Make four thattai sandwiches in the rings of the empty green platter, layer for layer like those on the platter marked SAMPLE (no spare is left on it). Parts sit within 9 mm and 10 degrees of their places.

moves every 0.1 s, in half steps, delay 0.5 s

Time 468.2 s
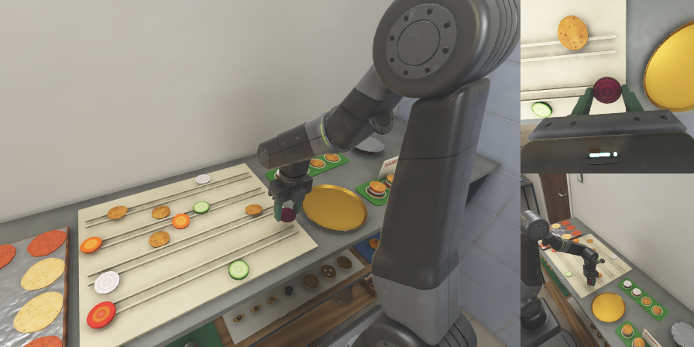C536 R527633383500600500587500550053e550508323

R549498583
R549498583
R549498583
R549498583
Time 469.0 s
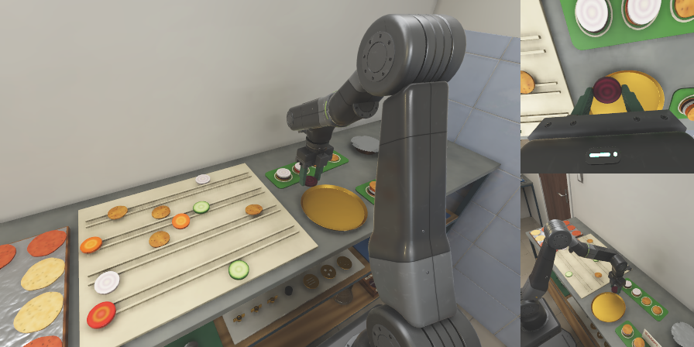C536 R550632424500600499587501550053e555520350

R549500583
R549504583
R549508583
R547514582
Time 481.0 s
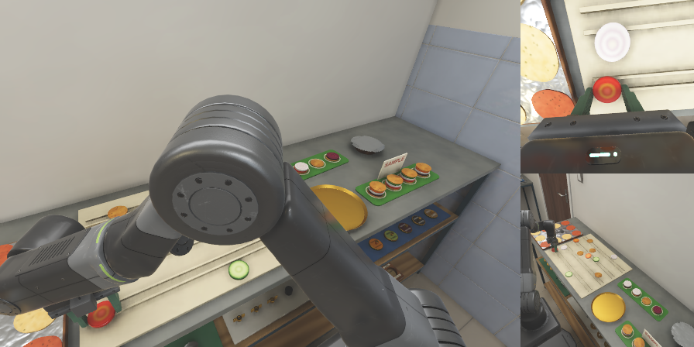C536 R424643313500600500587500550053e497530295

hold
R507492507
R516486514
R529482528
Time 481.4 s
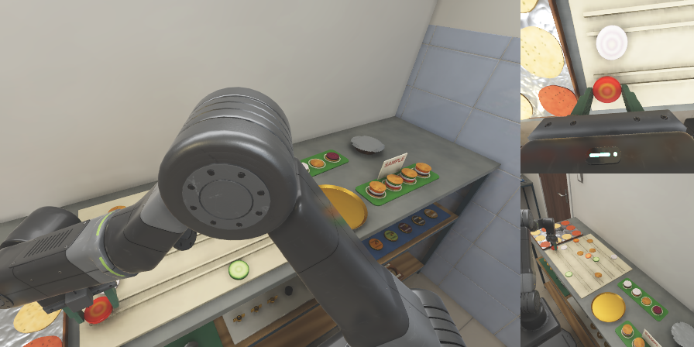C536 R424638313500600500587500550053e500528295

R539480541
R553480557
R565482567
R570486574
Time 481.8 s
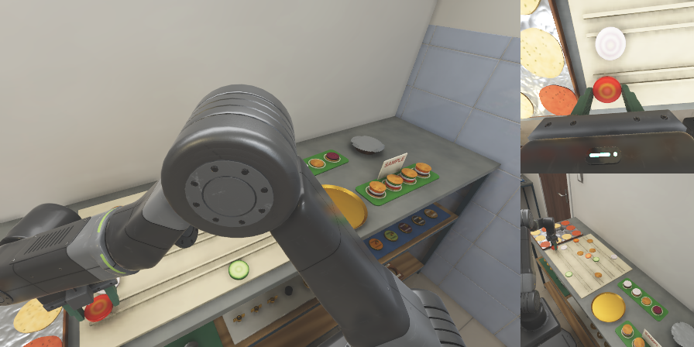C536 R425637314500600500587500550053e500528295

R570490576
R573494578
R573498578
R572498576
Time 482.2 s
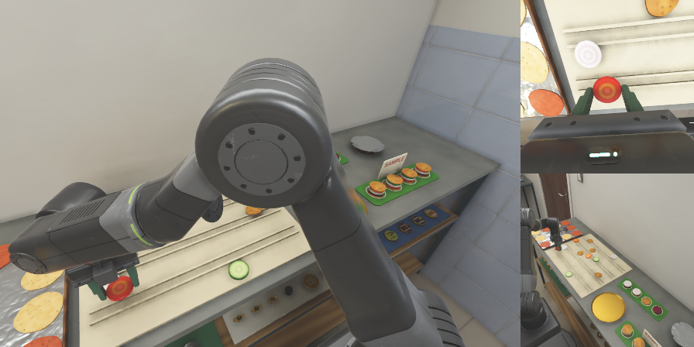C536 R434633324500600500587500550053e506523299

R572498576
R573498578
R573498578
R572498576
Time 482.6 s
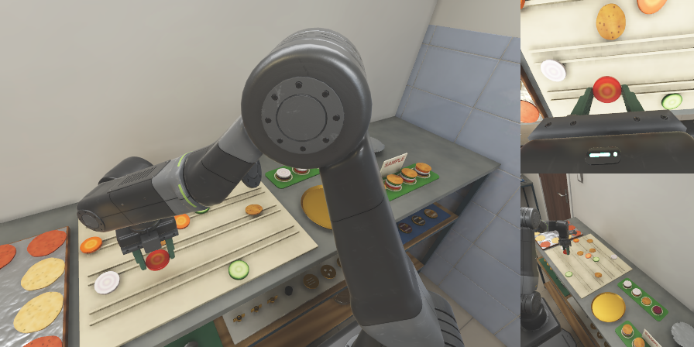C536 R451632343500600499587500550053e517518308

R572498576
R573498578
R573500578
R572500576
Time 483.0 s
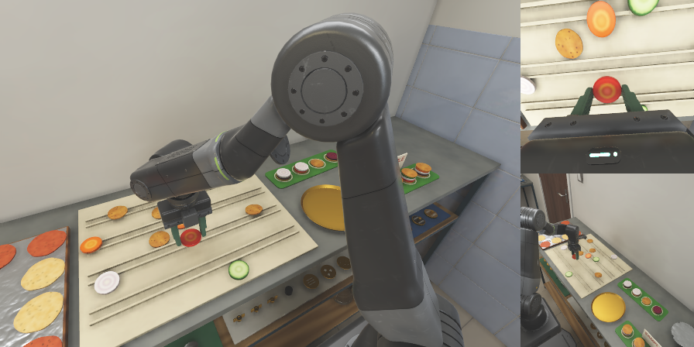C536 R465632358500600499587500550053e522516314

R572498576
R572498576502500500500
R572498576
R572498576
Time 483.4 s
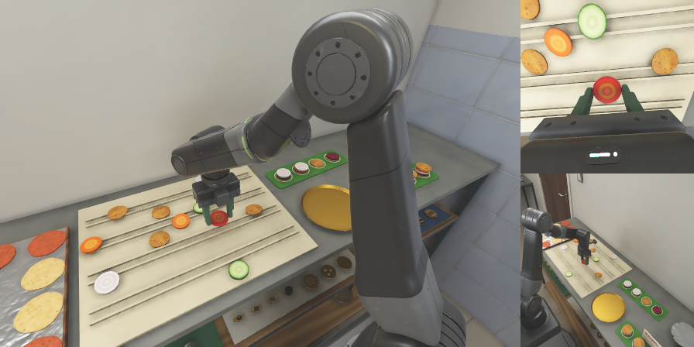C536 R480631376500600499587500550053e528515321

R572498576
R570498576
R570500576
R572498576
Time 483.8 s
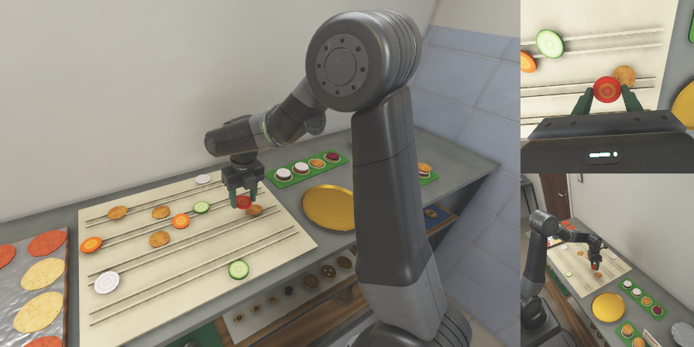C536 R498632395500600500587500550053e534516332

R572498576
R570498576
R570500576
R570498576
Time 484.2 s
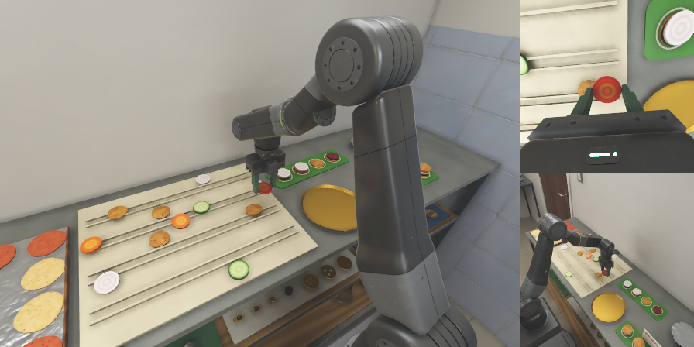C536 R511632410500600500587500550053e538518339

R570498574
R570500574
R570502576
R570504576
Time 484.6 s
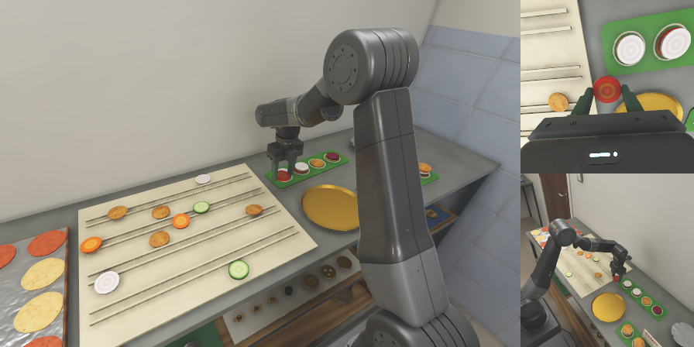C536 R529632429500600500586500550053e545523352

R570506574
R568512570
R563518565
R549522553
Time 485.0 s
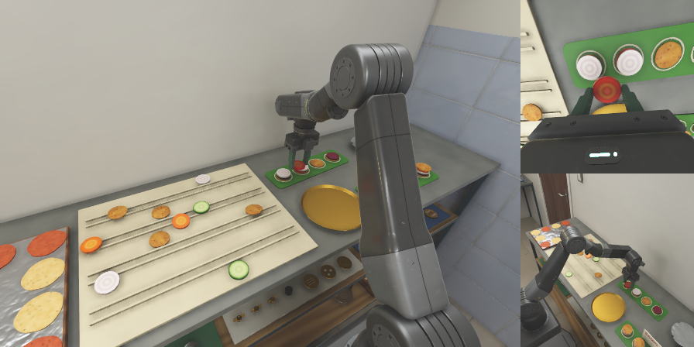C536 R544632446500600500587500550053e550531364

R536522537
R521516521
R512510510
hold
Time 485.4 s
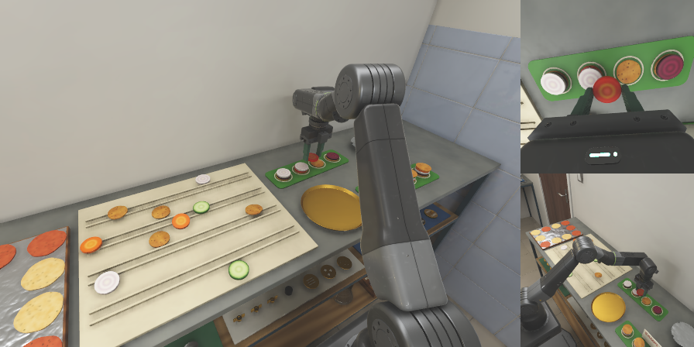C536 R559635462500600499586500550053e557542376

hold
hold
hold
hold
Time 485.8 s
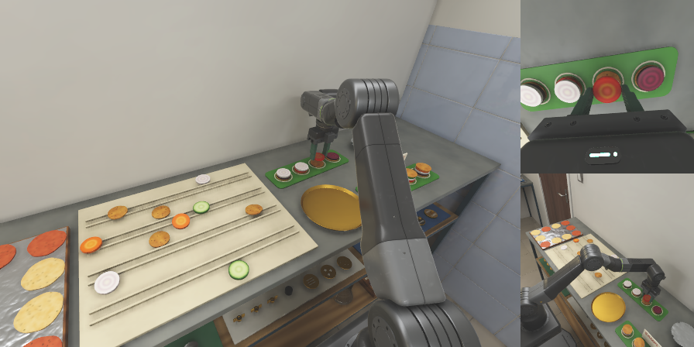C536 R565639468500600500587500550053e559549381

R495498497
hold
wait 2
R499506496
R501514496
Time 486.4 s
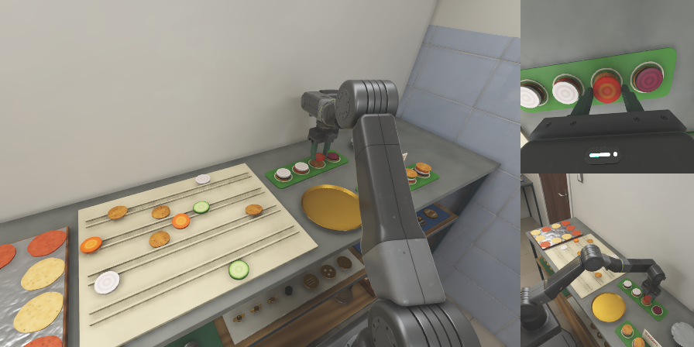C536 R565639468500600500587500550053e559549381

R501520496
R499518496
R498514498
R500508498500500500513
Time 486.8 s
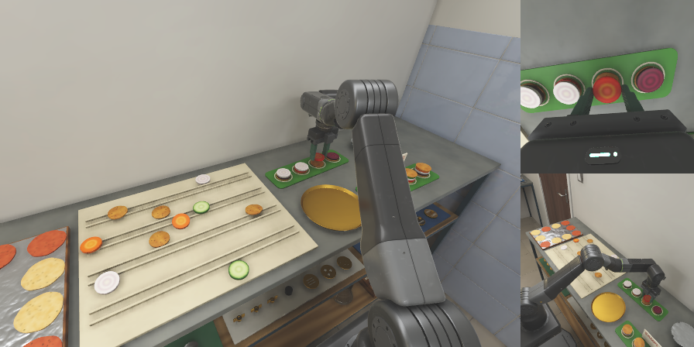C536 R564639468500600500587500550053e559549381

hold
hold
hold
hold
